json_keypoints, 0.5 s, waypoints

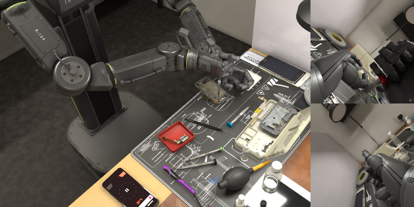R 561 182 162, 40 92 -1, 92 -40 0, 0, tips 46 84 66, 19 39 47, 4 37 44, -10 35 39, -24 38 54. L 599 134 85, 57 -82 0, -82 -57 0, 12, tips 14 -22 91, 14 -57 92, 6 -36 62, -8 -34 56, -18 -33 50. Base. Camera 937 -415 763, -53 39 -75, 69 72 -11
{"right": {"points": [512.8, 72.6, 163.8, 551.8, 186.5, 162.3, 570.1, 178.4, 162.3], "thumb": [46.2, 84.2, 65.8], "index": [19.3, 38.7, 47.2], "middle": [4.2, 37.5, 44.3], "ring": [-10.2, 35.3, 39.2], "little": [-24.2, 37.9, 54.3]}, "left": {"points": [530.2, 232.6, 85.0, 585.7, 125.0, 84.9, 612.2, 143.6, 84.9], "thumb": [14.5, -21.7, 90.8], "index": [14.5, -57.1, 91.7], "middle": [5.6, -36.3, 61.8], "ring": [-8.4, -33.9, 55.5], "little": [-18.1, -32.5, 50.3]}, "base": [0.0, 0.0, 0.000]}

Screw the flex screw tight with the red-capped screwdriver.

{"right": {"points": [512.5, 72.4, 162.4, 551.7, 186.3, 161.7, 570.0, 178.2, 161.8], "thumb": [46.2, 83.9, 65.9], "index": [19.3, 39.7, 46.5], "middle": [4.2, 39.2, 43.4], "ring": [-10.4, 36.7, 39.0], "little": [-25.0, 38.3, 53.5]}, "left": {"points": [476.6, 255.2, 85.9, 544.2, 154.8, 86.0, 568.3, 176.2, 86.0], "thumb": [13.7, -22.0, 90.2], "index": [14.6, -57.2, 91.3], "middle": [5.6, -37.0, 61.4], "ring": [-8.5, -34.0, 55.6], "little": [-17.9, -32.5, 50.3]}, "base": [-0.2, -0.1, 0.000]}
